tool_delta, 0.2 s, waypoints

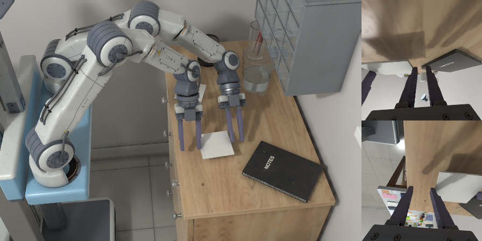R 23 1091 922, 5 90 -44, 99 1 14, 40. L 171 1089 953, 12 64 -76, 99 -1 16, 19. Camera 1138, -1 73 69, 100 1 0

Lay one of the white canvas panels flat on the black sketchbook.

R451573523484500472501 L488559515477500480501
